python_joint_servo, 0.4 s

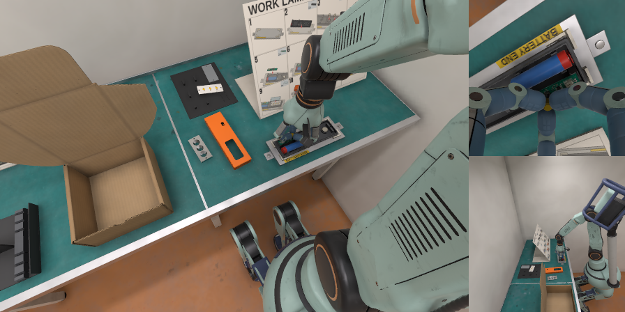R joints 20 -7 134 8 41 -55, 286 -96 42, 0 1 -100, 86 50 0, 6, tips 0 -10 132, 10 6 132, -10 5 132. Torso joints 73. Base. Head -25 63. Camera 64 184 547, 41 -19 -89, -42 -91 0
arm.servo_j([0.344, -0.119, 2.339, 0.131, 0.714, -0.963])
arm.gripper.move(0.006)
arm.move_thumb(0.000, -0.010, 0.132)
arm.move_index(0.010, 0.006, 0.132)
arm.move_middle(-0.010, 0.005, 0.132)
torso.move(0.073)
base.move(0.000, 0.000, 0.000)
head.move(-0.432, 1.100)

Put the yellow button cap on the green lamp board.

arm.servo_j([0.333, -0.114, 2.339, 0.112, 0.708, -0.930])
arm.gripper.move(0.003)
arm.move_thumb(0.000, -0.010, 0.131)
arm.move_index(0.008, 0.005, 0.131)
arm.move_middle(-0.008, 0.005, 0.131)
